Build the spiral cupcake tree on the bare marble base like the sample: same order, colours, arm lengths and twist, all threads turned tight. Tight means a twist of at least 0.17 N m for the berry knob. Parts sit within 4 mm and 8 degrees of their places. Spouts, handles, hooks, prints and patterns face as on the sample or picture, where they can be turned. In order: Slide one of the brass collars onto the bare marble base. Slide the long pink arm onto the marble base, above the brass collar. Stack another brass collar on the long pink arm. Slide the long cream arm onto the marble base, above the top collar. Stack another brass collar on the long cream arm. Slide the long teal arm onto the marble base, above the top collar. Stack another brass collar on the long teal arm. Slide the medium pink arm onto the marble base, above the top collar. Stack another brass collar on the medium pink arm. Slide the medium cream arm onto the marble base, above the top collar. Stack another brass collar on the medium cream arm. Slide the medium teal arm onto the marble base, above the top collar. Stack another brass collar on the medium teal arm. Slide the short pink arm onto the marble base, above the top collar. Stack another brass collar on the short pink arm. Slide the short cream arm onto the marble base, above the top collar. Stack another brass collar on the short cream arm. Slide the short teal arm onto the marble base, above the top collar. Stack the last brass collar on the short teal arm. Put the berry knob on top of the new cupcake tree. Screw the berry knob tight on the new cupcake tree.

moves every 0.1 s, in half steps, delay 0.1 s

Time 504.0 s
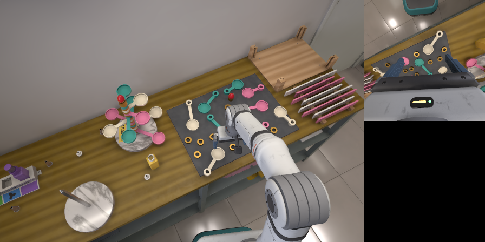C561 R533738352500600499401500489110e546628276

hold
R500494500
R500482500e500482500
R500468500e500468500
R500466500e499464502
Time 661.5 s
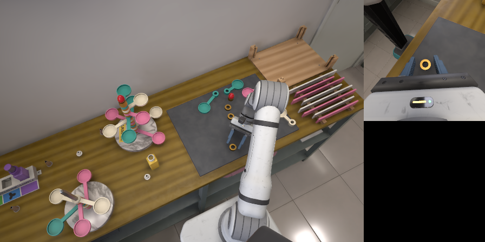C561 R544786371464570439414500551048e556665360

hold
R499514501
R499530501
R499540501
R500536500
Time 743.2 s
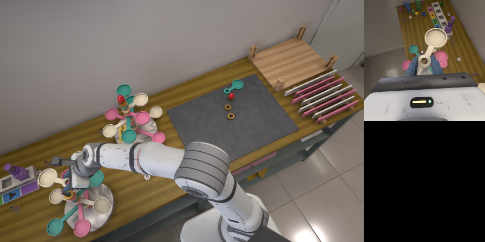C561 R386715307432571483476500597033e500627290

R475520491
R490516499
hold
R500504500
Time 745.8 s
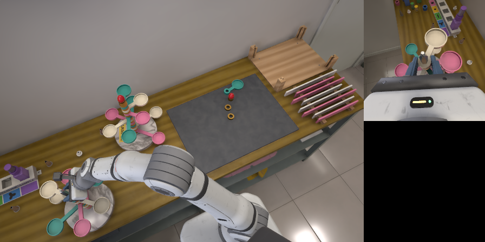C561 R376739303431571482475500597033e484637293

hold
R500500500500500500512
hold
hold
hold
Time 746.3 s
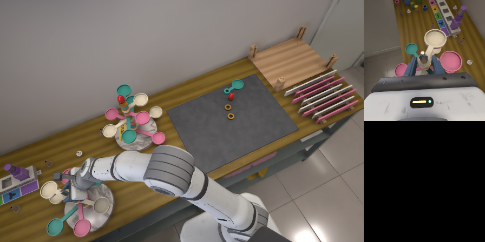C561 R376739303431571482475500597043e484637293

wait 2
R517490505
R537478509
R558466517
R568464520500500500503
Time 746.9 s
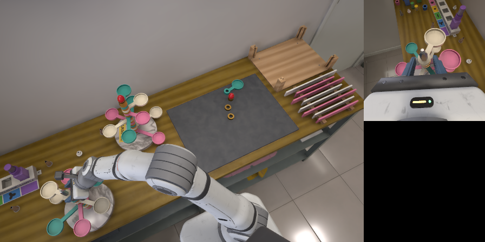C561 R379737304432571482475500597045e486635293

R581474532500502500500
R592488545501506499500
R598506558501508499500
R597518563499510499500
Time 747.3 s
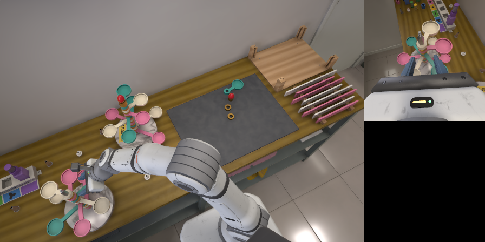C561 R394732310431570484477500597048e499628294

R594530566499512499500
R593534567500512500500
R593536567501512499500
R592538569501512499500
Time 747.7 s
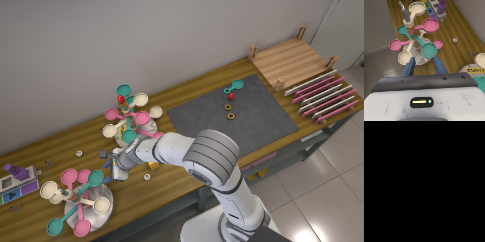C561 R411736321430571488483501599048e507626297

R589538569500514500500
R589540569500514500500
R589540569500514500500
R590540567500512497500
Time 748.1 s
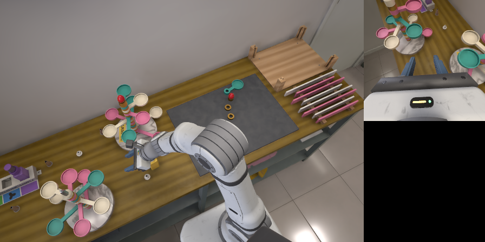C561 R431744337429570495493500600048e511626304

R592536569500512497500
R592534569501512499500
R592534569500514500500
R593532567500514500500
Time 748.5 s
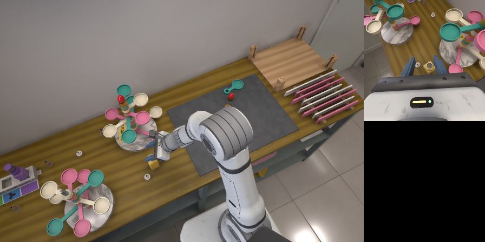C561 R449751350429571501501500600048e515628313

R593530567500512500500
R593528567501512499500
R594526568501512499500
R596524567501514499500
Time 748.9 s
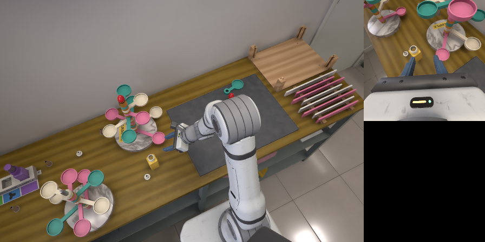C561 R465757362429570506509501600048e522632324

R597522568500514500500
R596520567500512500500
R597518568499512499500
R597516568500512497500
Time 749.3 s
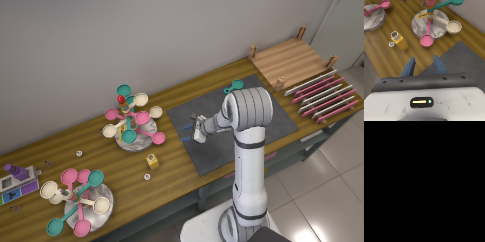C561 R484762376430570512518501598048e533636333

R597516568501512499500
R597514568501512499500
R597516568500514500500
R597514568500514500500
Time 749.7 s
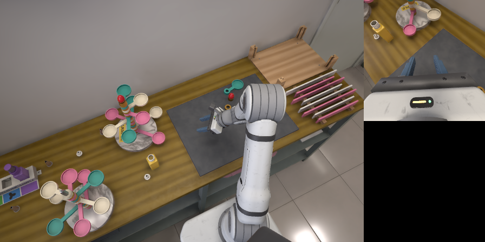C561 R506765391432571519527500596048e544640339

R596518567500512500500
R597520568500512500500
R594524568500512500500
R593530567501512499500
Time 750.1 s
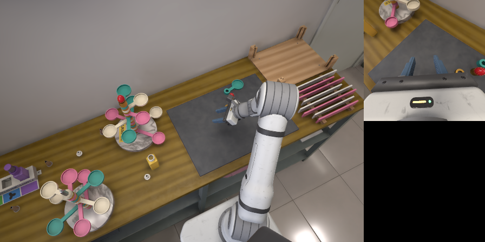C561 R523768403433570523534501594048e555647345

R584544559501512499500
R572556548501510499500
R544558532500506500500
R519550515
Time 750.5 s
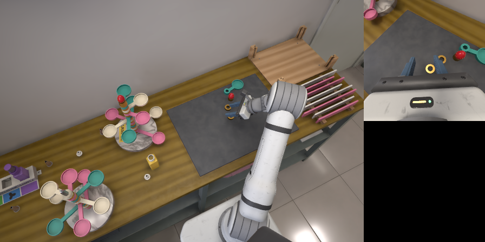C561 R542777417435571529542501591048e565657352

R503536503
R500522500
hold
R499504499
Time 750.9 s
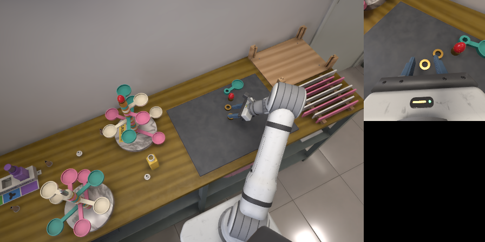C561 R545785419436570530542501591048e567664356

hold
hold
hold
R500514500
R501528499
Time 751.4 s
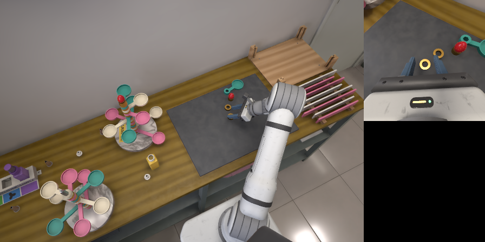C561 R545786418436571530542501591048e567664356

R501538499
R500536500
R500528500
R500518500
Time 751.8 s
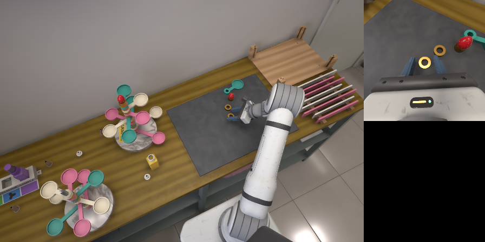C561 R545791418436570530542501591048e568669359

R500508500
R500502500
R500500500
R500500500500502500479
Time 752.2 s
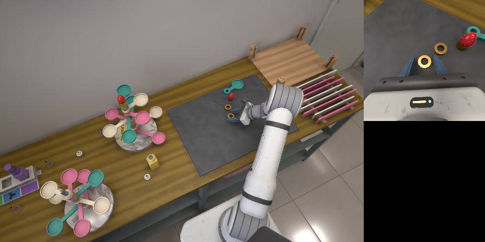C561 R545794418436571530542500591048e569671360

hold
R500498500500500500500
hold
hold
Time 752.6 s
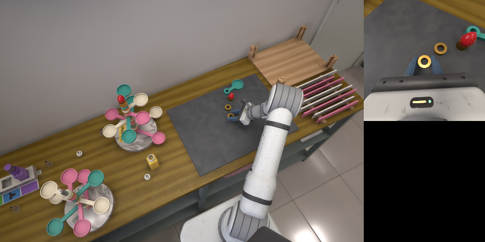C561 R545794418436571530543501590033e569671360

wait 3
R500480500
R497456497
R485432489500498500500
R469424478500494500500
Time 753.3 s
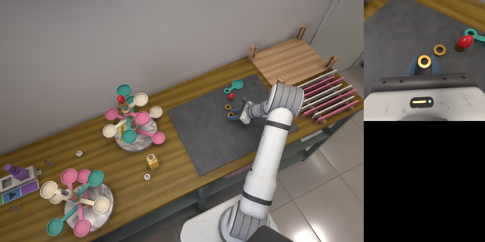C561 R545791419436571530543500590033e568668358

R446428462500488500500
R423438448500482500500
R410450438500480500500
R406458437500480500500
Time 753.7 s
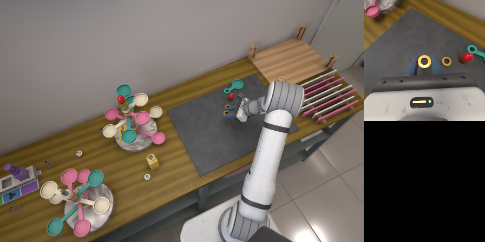C561 R537778413435571527538500592033e561655351

R404466436499480501500
R404470436499478501500
R403472434499478501500
R403472434500478500500
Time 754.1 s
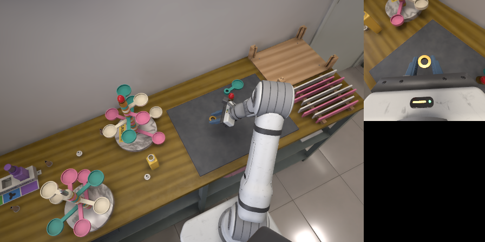C561 R519770400432571518525500597033e550646345

R404472433500480500500
R406472434500480500500
R406470434499480501500
R404470436499478501500
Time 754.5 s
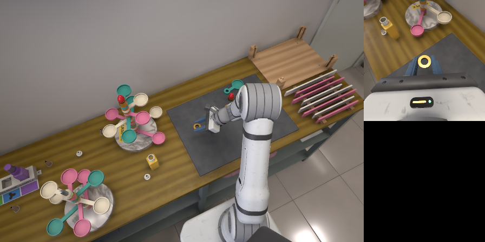C561 R497764386430571506509500600033e539640339

R404468436499478501500
R406468437501478501500
R407466436501480501500
R407464436500480500500
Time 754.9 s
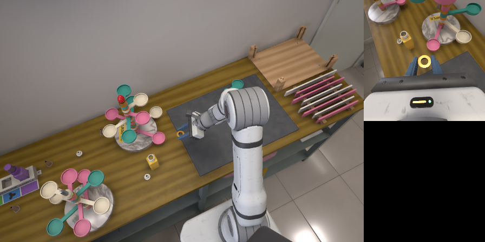C561 R478758373430571496495500600033e529635331

R409462437499480501500
R409460440499480501500
R409458440499480501500
R410456438500480500500
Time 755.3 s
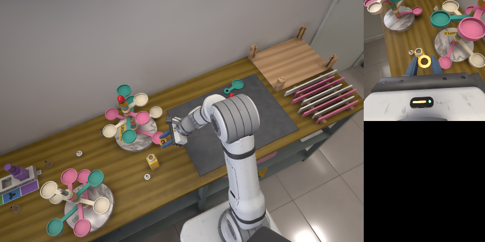C561 R460751360431571486481501598033e520631322

R410456438501480501500
R412454440501480501500
R410452441499480501500
R412452440499480501500
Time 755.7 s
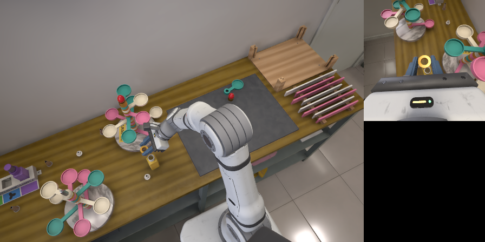C561 R444744349433571478469500595033e514628313

R413450441499480501500
R413448441499480501500
R412446442500482500500
R412448442500482500500
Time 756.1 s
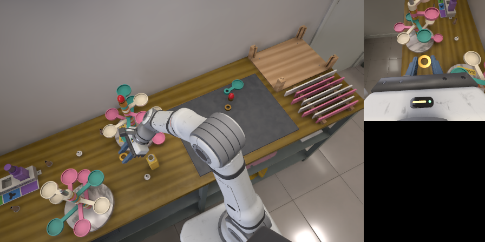C561 R424733336437571468455501589033e509628307

R413448441500480500500
R415450442499480501500
R412452442499482501500
R412454440499482501500
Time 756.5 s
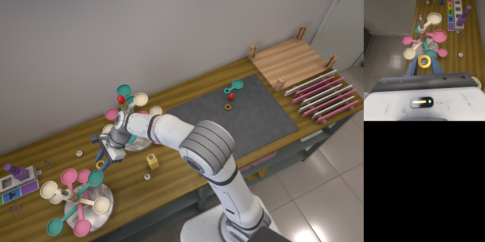C561 R409724326442571461445501583033e503629303

R410456438499480501500
R410464438501480501500
R412480440500482500500
R420498442499484501500
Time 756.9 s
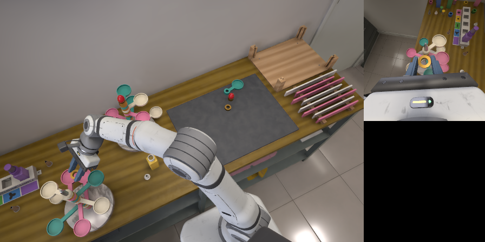C561 R389714312448571452433501574033e494633301

R445518459499490501500
R469530478
R490528491
R497520495
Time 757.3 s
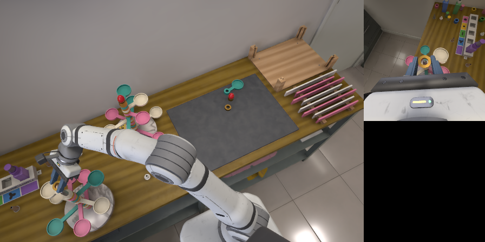C561 R377717304452571448427501568033e484638301

R499510499
hold
hold
hold
